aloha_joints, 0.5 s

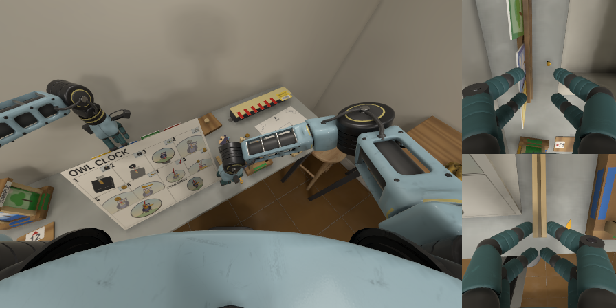R joints 77 16 -113 105 -117 66 -18, 357 8 63, 11 5 -99, 45 -89 0, 12, tips 19 -13 131, 19 15 132, -19 9 129, -19 -9 129. L joints 92 76 -106 96 -91 76 -129, 453 418 175, 0 0 -100, -86 -50 0, 34, tips 19 25 131, 19 -25 131, -19 -24 131, -19 25 131. Torso joints 787. Base. Head 0 60. Camera 120 2 670, 50 0 -87, 0 -100 0
[1.601, 1.319, -1.843, 1.679, -1.591, 1.329, -2.252, 0.31, 0.019, 0.025, 0.131, 0.019, -0.025, 0.131, -0.019, -0.024, 0.131, -0.019, 0.025, 0.131, 1.345, 0.277, -1.973, 1.832, -2.047, 1.154, -0.322, 0.11, 0.019, -0.013, 0.131, 0.019, 0.015, 0.132, -0.019, 0.009, 0.129, -0.019, -0.009, 0.129, 0.787, 0.000, 0.000, 0.000, -0.001, 1.049]

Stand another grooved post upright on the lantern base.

[1.600, 1.319, -1.843, 1.679, -1.591, 1.328, -2.252, 0.32, 0.019, 0.026, 0.131, 0.019, -0.026, 0.131, -0.019, -0.024, 0.131, -0.019, 0.024, 0.131, 1.420, 0.342, -1.960, 2.011, -2.335, 1.158, -0.125, 0.00, 0.019, -0.010, 0.130, 0.019, 0.011, 0.131, -0.019, 0.011, 0.130, -0.019, -0.012, 0.130, 0.787, 0.000, 0.000, 0.000, -0.001, 1.049]
